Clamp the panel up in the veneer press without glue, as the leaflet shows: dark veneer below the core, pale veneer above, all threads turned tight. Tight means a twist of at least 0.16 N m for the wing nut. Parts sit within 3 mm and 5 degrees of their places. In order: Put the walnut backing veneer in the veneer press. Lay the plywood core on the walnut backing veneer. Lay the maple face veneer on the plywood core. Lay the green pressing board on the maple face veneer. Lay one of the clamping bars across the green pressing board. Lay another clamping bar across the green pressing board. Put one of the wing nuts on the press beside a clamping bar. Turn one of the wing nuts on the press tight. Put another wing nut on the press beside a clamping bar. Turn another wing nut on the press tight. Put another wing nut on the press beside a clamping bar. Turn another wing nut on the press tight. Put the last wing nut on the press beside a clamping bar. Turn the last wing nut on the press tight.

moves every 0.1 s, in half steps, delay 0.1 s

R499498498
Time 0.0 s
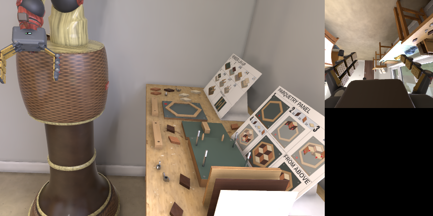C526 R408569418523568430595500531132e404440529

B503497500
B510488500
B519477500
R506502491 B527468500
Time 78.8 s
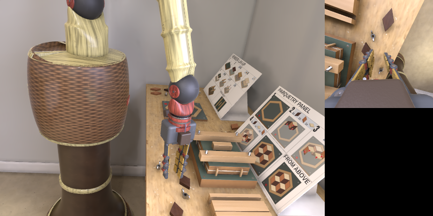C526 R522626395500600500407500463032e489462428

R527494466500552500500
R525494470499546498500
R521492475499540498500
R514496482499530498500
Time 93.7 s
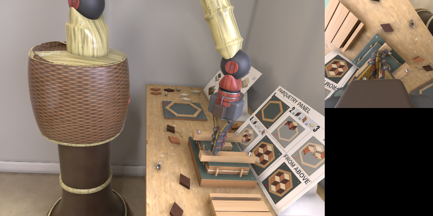C526 R555609408499600500425499566000e501456442

R436496489
R450496506
R474494511
R493484507
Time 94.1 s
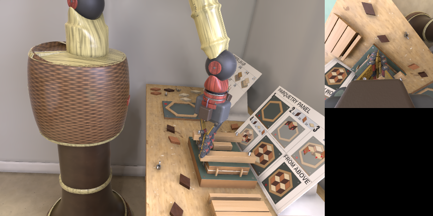C526 R543609405500600500425500566000e495453439

R496474505500492500532
R503476508500454500500
R508486514498414501500
R511494515498394501500
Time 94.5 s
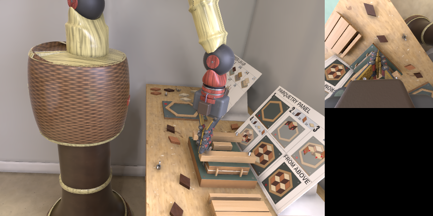C526 R543606406500600500416500555000e493450441

R512496513498390501500
R511496512500390503500
R508496511500390503500
R508496511500390500500
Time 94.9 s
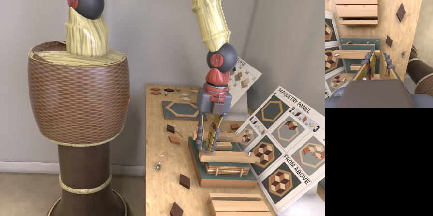C526 R546605408500600500402500479027e495450442

R507496513500390500500
R505496511500390500500
R505496511498394501500
R506496508498418501500
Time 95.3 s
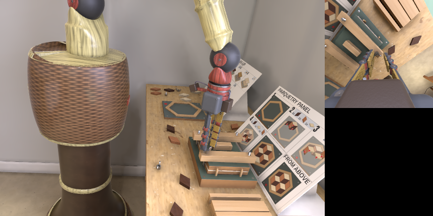C526 R548605410500600500448500415032e496450443

R505496506500448500500
R501496504500476500500
hold
hold
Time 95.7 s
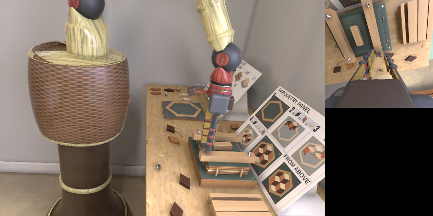C526 R549605411500600500488500401032e497450444

hold
R498504501500490500500
R498510501500480500500
R498514501500476500500
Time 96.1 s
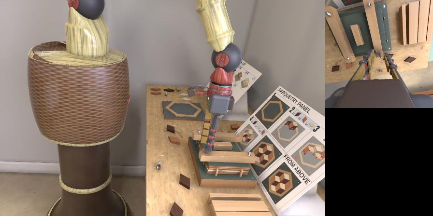C526 R549606411499600500493500400032e497451444

R498516501499474498500
R497516502500474500500
R497512502500478500500
R500506503499484498500
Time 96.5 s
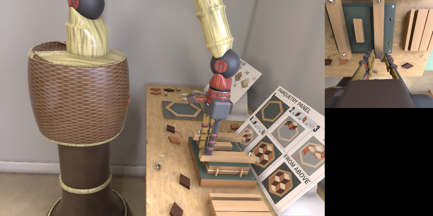C526 R549610411499600500512500401032e499453443

R500502503499490498500
R498498501500494500500
hold
hold
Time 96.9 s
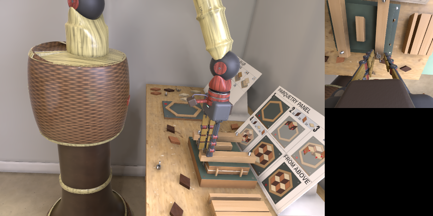C526 R549611411500600500519500402032e499454442

R497498502500500500468
hold
hold
R500496503
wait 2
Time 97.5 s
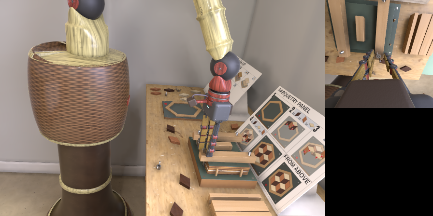C526 R549611411500600500519500402032e499455442

hold
hold
hold
hold
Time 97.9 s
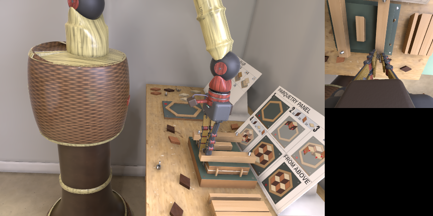C526 R549611411500600500519500402014e499455442

hold
hold
R498496501499506498500
R498496501499536498500
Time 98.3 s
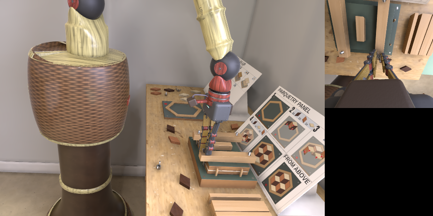C526 R549611411500600500518500402013e499455442

R498496501500568500500
R498496501502584499500
R498496501502586499500
R498496501502586499500
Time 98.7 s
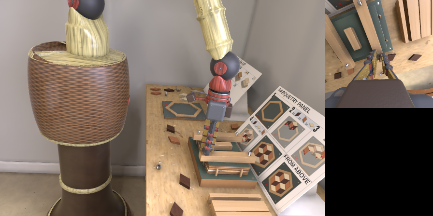C526 R549611411500600500470500405013e499455442

R498496501500588497500
R498496501500588497500
R498496501500584497500
R498496501500566497500
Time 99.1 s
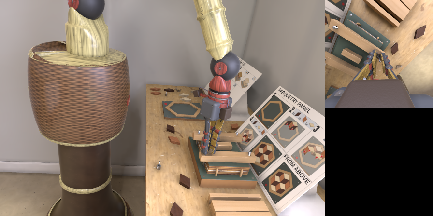C526 R549611411499600500419499441013e499455442

R498496501500544497500
R498496501500524497500
hold
hold
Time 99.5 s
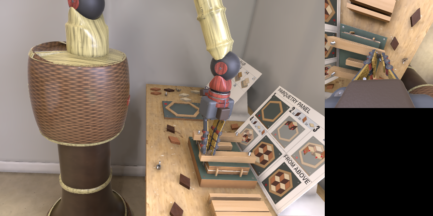C526 R549611411499600500407499463014e500455442

R498496501500504497518
hold
hold
hold
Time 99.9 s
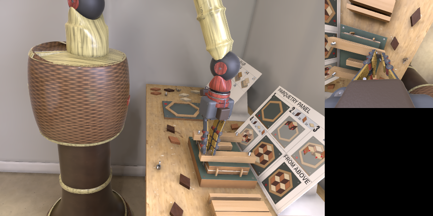C526 R549611411500600500407500464018e499455442

R497496502500502500500
hold
R497492502
R495476504500502500500
